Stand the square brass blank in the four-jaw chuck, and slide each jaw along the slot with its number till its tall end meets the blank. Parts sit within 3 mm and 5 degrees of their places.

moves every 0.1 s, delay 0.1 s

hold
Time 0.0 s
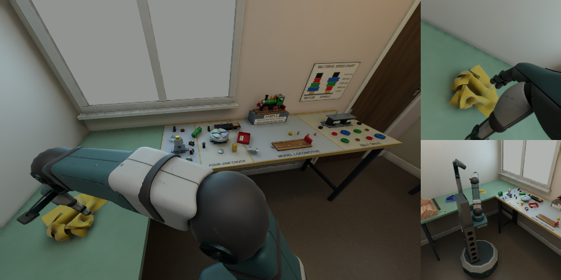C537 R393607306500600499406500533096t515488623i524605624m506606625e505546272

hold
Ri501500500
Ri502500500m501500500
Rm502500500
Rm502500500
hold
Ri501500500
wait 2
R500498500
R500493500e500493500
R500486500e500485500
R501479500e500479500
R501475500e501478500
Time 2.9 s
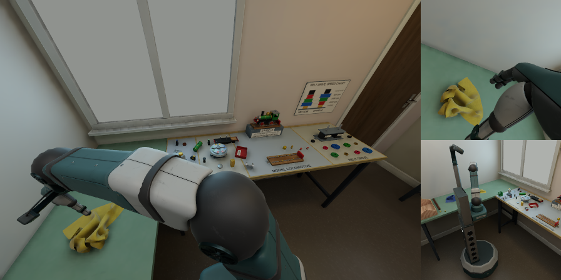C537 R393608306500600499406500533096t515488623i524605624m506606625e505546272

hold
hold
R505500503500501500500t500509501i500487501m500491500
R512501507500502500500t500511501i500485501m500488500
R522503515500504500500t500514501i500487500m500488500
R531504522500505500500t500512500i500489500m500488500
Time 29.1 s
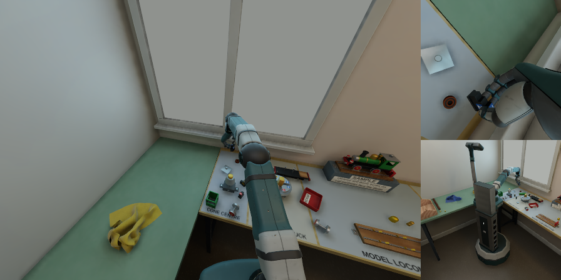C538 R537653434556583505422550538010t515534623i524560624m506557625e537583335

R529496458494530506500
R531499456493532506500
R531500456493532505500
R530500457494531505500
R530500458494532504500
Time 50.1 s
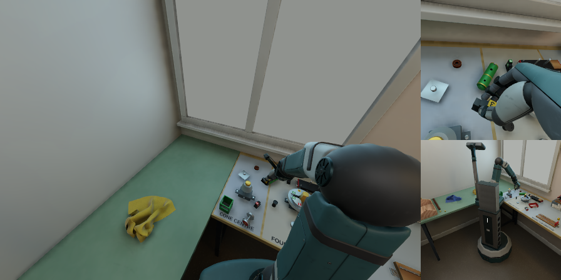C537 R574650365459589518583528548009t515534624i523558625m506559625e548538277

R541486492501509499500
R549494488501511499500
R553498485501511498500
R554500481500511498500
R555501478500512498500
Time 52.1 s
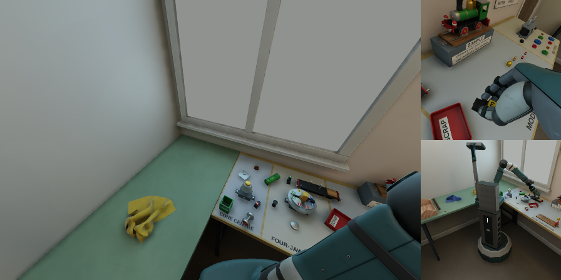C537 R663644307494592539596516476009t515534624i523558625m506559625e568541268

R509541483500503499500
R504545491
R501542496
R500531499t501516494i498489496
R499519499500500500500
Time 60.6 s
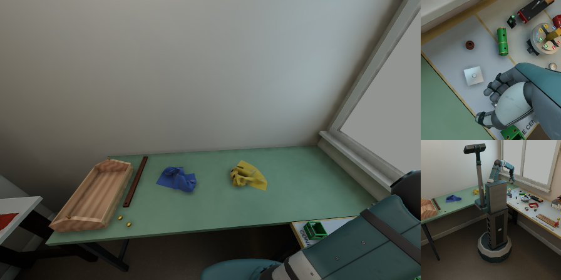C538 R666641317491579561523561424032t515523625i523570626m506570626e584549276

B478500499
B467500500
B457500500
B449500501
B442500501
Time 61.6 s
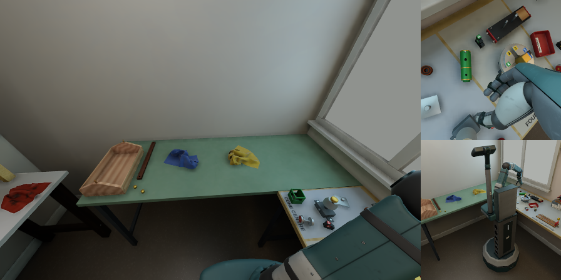C537 R666641317491579561523561424032t515523625i523570626m506570626e583549277

B438500502
B443500502
B451500502
B459500501
B470500501
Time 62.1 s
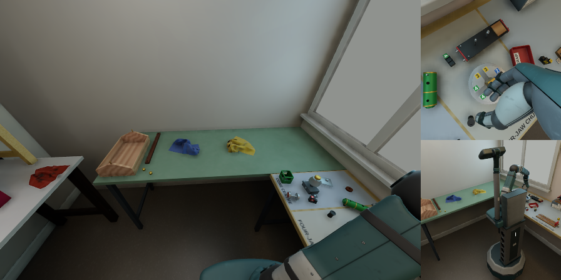C537 R666641317491579561523561424032t515523625i523570626m506570626e583549277

B480500501
hold
hold
hold
hold
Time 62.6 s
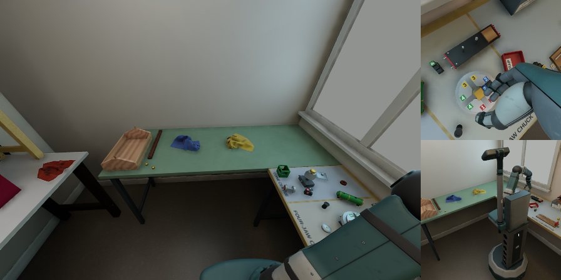C537 R666641317491579561523561424032t515523625i523570626m506570626e583549277

hold
hold
hold
R498502504500501501500
R495504508499503503500
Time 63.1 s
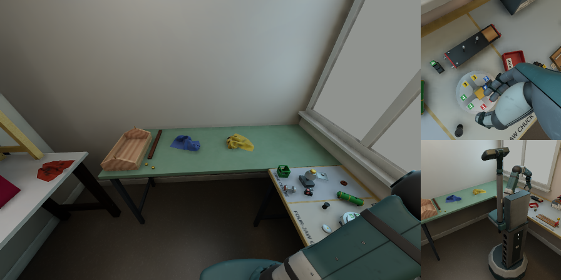C538 R666641317491579561523561424032t515523625i523570626m506570626e583549276

R490508517498506506500
R486511524497509508500
R483514532495512510500
R480516536493513511500
R479516537491513510500
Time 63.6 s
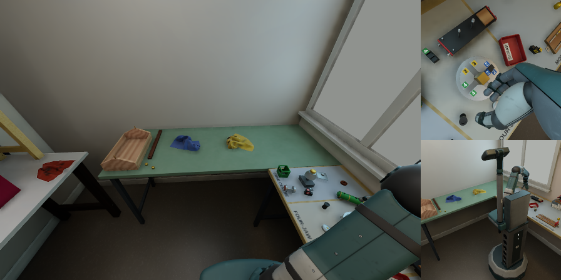C537 R660646327490581558506559419032t515523625i523570626m506570626e587553283

R479516537490513509500
R480516536489512508500
R480517536488512507500
R480517536487512506500
R481516535486511505500
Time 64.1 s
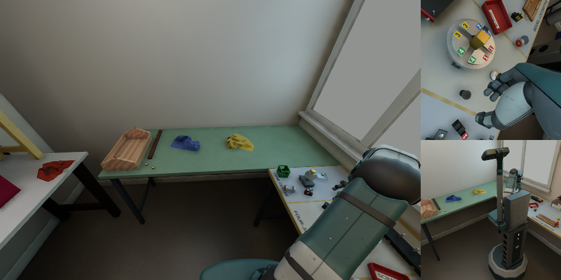C537 R648655347488589544478541412032t515523625i523570626m506570626e591564299

R483514532487510503500
R486512526489508502500
R490508517492505501500
R495505510495503501500
R498502504
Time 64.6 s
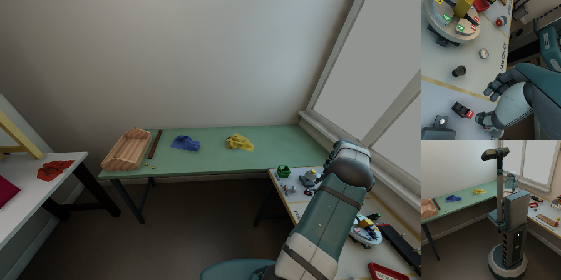C538 R640662362489596526461520410032t515523625i523570626m506570626e593581313

R500501501
R501500500500500500500
hold
hold
hold
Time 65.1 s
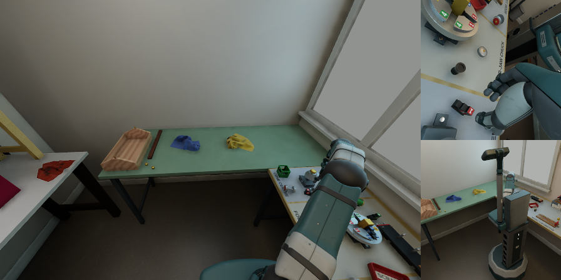C537 R639663363489596524460518410032t515523625i523570626m506570626e594583315

hold
R500506502
R500513504
R501523505
R501529505500499500500
R501528503
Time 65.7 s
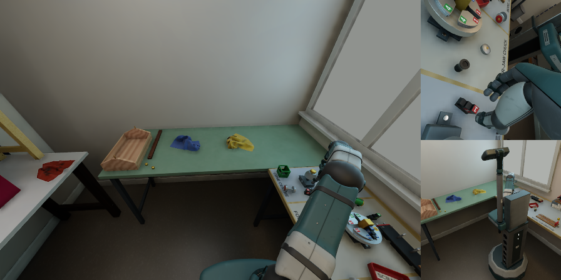C537 R639668364489597524460517410032t515523625i523570626m506570626e595587317

R500523501
R500516500
R500509500
R500503500
R500501500
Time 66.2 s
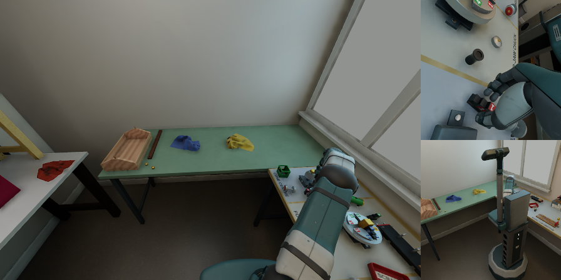C538 R640679365488596524461517410032t515523625i523570626m506570626e596593318

hold
hold
Rt500507500i500495500m500495500
hold
Rt500507500i500494500m500494500
Rt500506500i500494500m500494500
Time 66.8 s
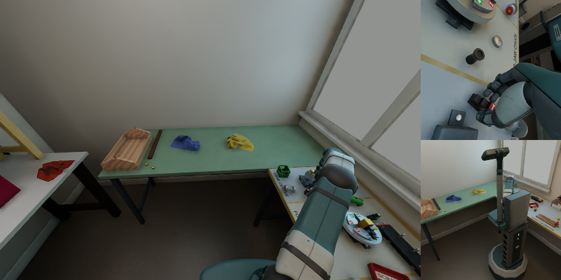C537 R640679365489596524461518410024t515528625i523567626m506567626e596593319

Rt500506500i500494500m500495500
Rt500506500i500494500m500494500
Rt500506500i500494500m500494500
Rt501505498i500498499m500498499
Rt501513495i499495498m500496497
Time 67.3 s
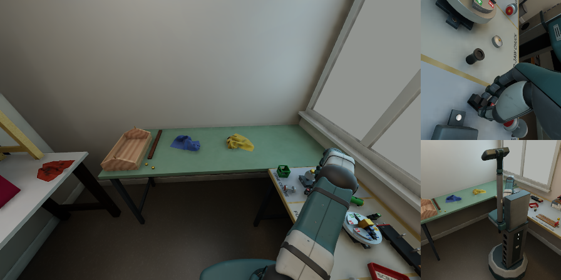C537 R640679365489596524461518410011t515533626i524560626m506560626e596593319

Rt502520492i499492496m500493495
Rt502521492i498490496m500491495
Rm499490496
Rt502519493
hold
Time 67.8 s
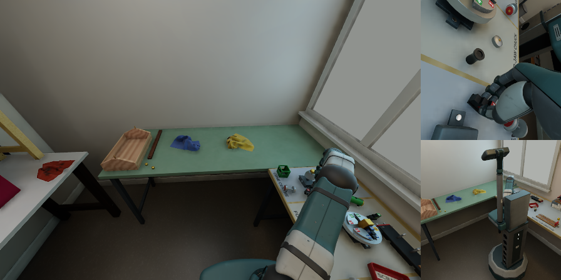C537 R640679365489596524461518410009t515536624i524559625m507560625e596593319

hold
R500496500
R500492500
R500485499
R500477499
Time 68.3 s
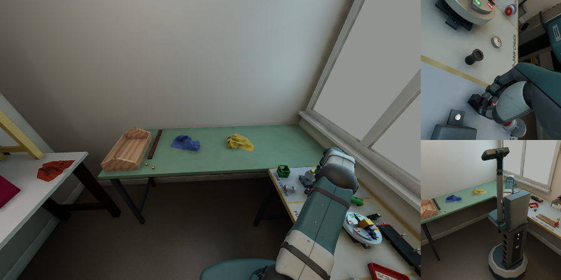C537 R640677365489596524461518410009t515536624i523560625m506560625e596592318

R499469499
R496464499501499500500
R487466497502496500500
R477471494504492501500
R465482490505488501500
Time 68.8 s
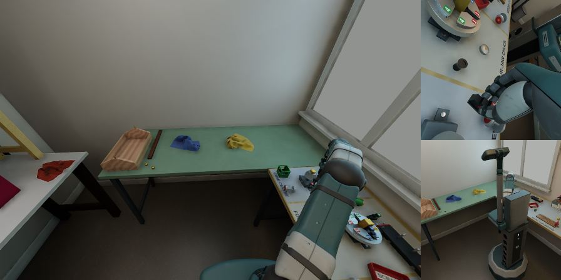C538 R637662364488596525463519409009t515536624i523560625m506560625e592582315

R455491487507484501500
R448497485508481502500
R446499484507480502500
R446500483507479502500
R446500484507478502500
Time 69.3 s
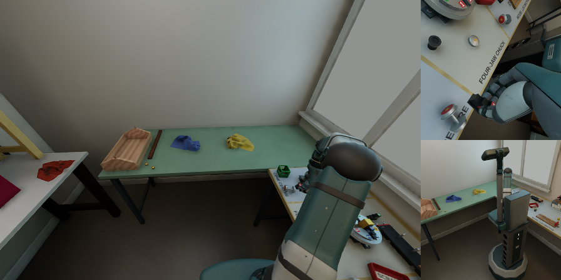C537 R613657358478592532490530405009t515536624i523560625m506560625e576559306

R446500484507478502500
R447501484507477502500
R447501484507476502500
R447500484506475502500
R448500485506474502500
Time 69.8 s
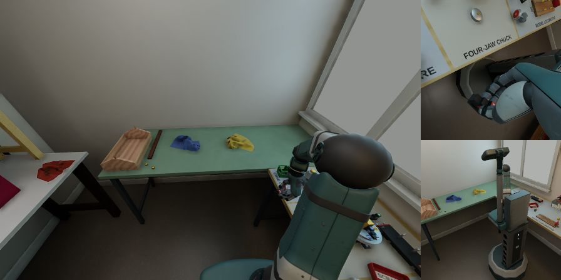C537 R583658350462587532528543414009t515536624i523560625m506560625e559545294

R449500485506472502500
R449500485506471502500
R449500486506470502500
R449500487505470502500
R450500487505469502500
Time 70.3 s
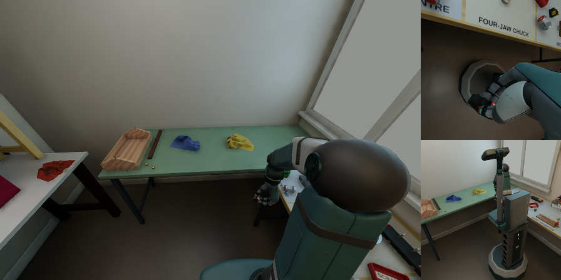C537 R554658342446583518563553444009t515536624i523560625m506560625e547539281

R451500488505468502500
R452499488505468502500
R453499489505467502500
R454499490505468502500
R453500490504468502500
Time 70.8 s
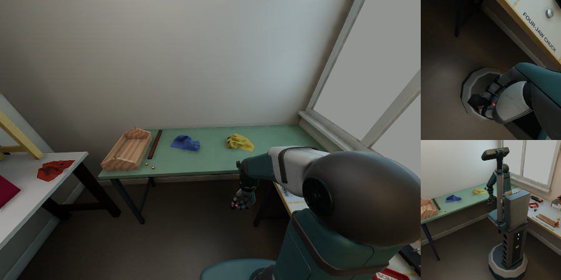C537 R526658334441580491581559493009t515536624i523560625m506560625e540538273

R452500491504468502500
R451500491504468502500
R451499491505468503500
R449499490505468503500
R448499490504468503500
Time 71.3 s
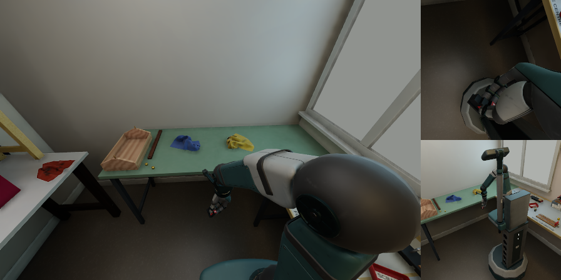C537 R503658327449580467570560538009t515536624i523560625m506560625e536538272

R450500490504471502500
R456500491504476502500
R468499494503483502500
R480499497502490501500
R490499499501495501500
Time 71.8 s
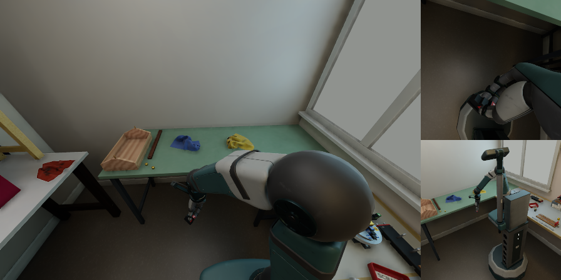C537 R479658321468581451538559571009t515536624i523560625m506560625e529539275

hold
hold
Rt501518493i499489496m500490495
hold
B496500500
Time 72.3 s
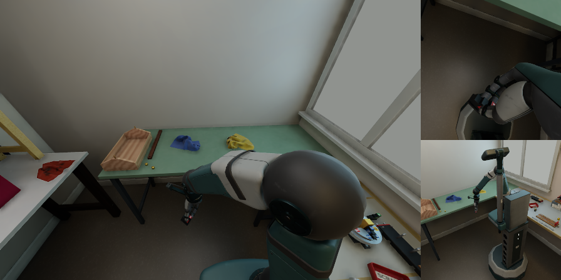C537 R475658320470581450533558574009t515536624i523560625m506560625e528539275

B489500500
B481500500
B473500500
B466500500
B459500499
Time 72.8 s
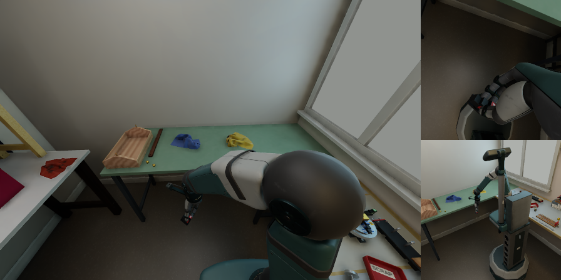C538 R475658320470581449533558574009t515536624i524559625m507559625e528539275

B452500499
B446500499
B441500500
B437500500
B433500499
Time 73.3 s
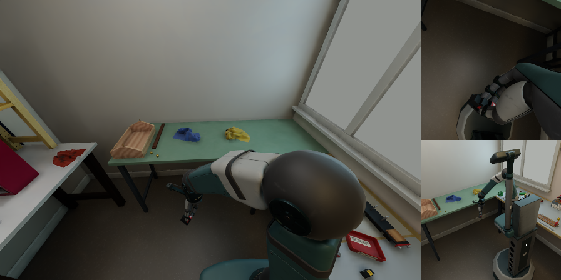C538 R475658320470581450533558574009t515536624i524559625m507559625e528539275

B430500499
B428500499
Rt503519493 B426500499
B427500499
B427500499
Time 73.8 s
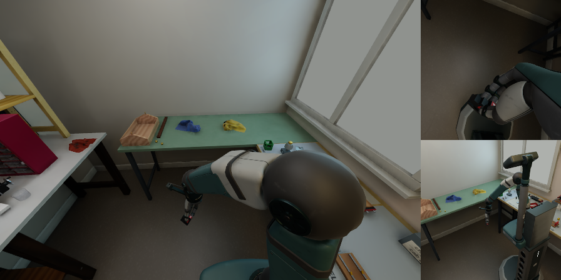C537 R475658320470581450533558574009t515536624i524559625m507559625e528539275

B429500499
B431500499
B434500500
B438500500
B443500499
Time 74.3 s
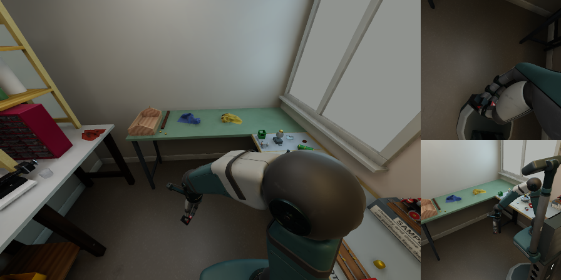C537 R475658320470581450533558574009t515535624i524559625m507559625e528539275

B449500499
B455500499
B462500500
B469500500
B477500500
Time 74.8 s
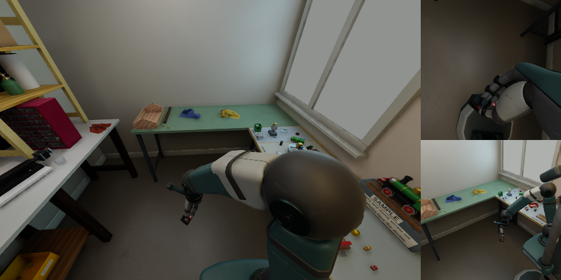C537 R475658321470581450533558574009t515535624i524559625m507559625e528539275

B485500500
B492500500
B499500498
B503500493
B506500486
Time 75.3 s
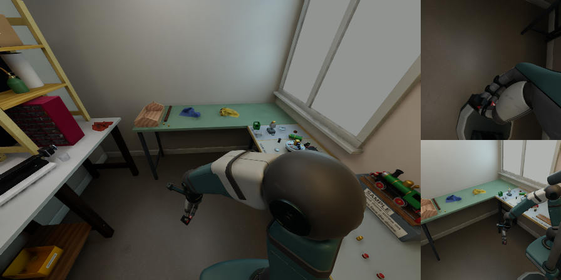C537 R475658321470581450533558574009t515535624i524559625m507559625e528539275

B508500478
B511500471
B513500465
R501500501 B516499459
B518499453
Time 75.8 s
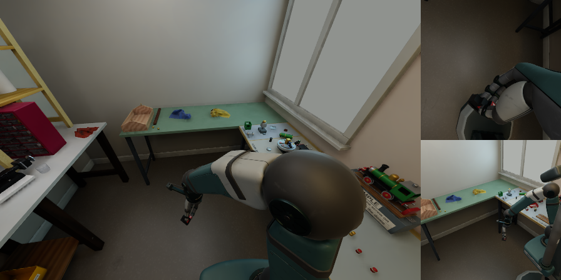C537 R475658320470581450533558574009t515535624i524559625m507559625e528539275

B520499448
B522499442
R500500500500501500500 B524499437
B525498432
B527498427
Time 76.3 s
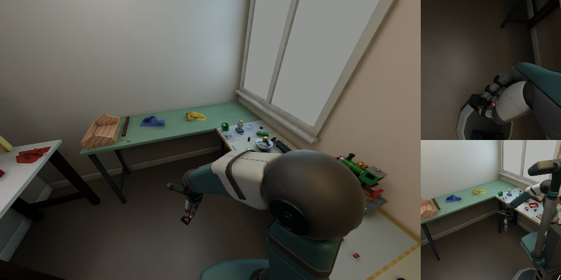C537 R475658321470581450533558574009t515535624i524559625m507559625e528539275

R501499501 B529498425
B530498423
B531498419
B532497416
B532497415
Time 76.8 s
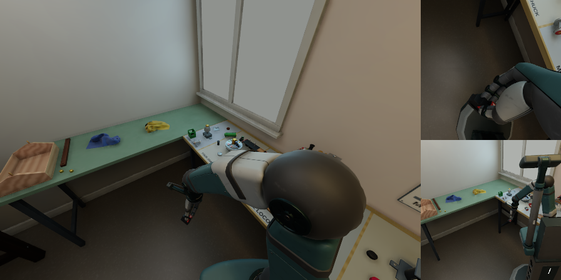C537 R476658321470581450534558574009t515535624i524559625m507559625e528539275

B532497415
B533497415
B533497414
B533497415
B533497416
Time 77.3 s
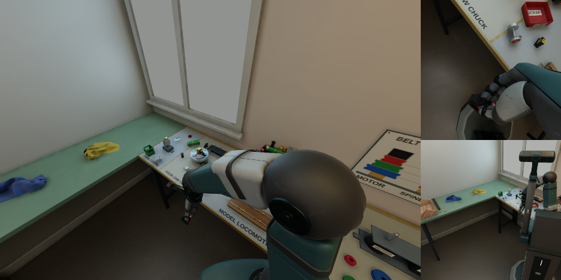C538 R476658321470581450534558574009t515535624i524559625m507559625e528539275

B532497418
B530497420
B529497422
B528497427
B527498431
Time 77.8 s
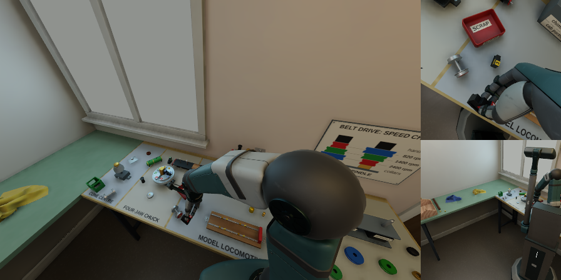C538 R476658321470581450534558574009t515535624i524559625m507559625e528539275

B525498435
B524498438
B522498442
R500500500 B520498449
B517498455
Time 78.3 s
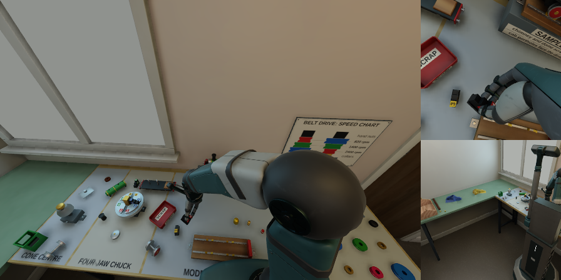C538 R475658321470581450534558574009t515535624i524559625m507559625e528539275

Rt503518494i497489496 B515498460
B512499466
B510499472
R500500499 B508499478
B505499484
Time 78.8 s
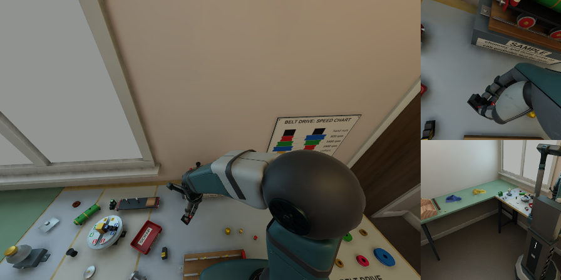C538 R475658321470581450534558574009t516535624i523559625m507559625e528539275

R500499499500499500500 B502499492
hold
hold
R500500501
hold
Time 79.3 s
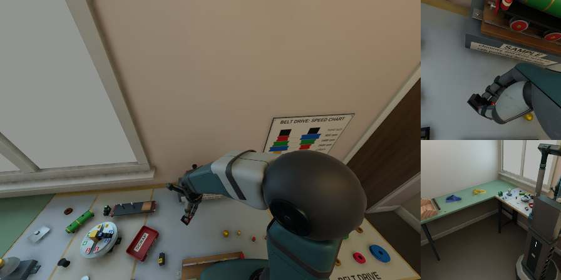C537 R475658320470581450533558574009t516535624i523559625m507559625e528539275

R500500500
hold
hold
R496498499501497500500 B500500500
R491496497501493501500
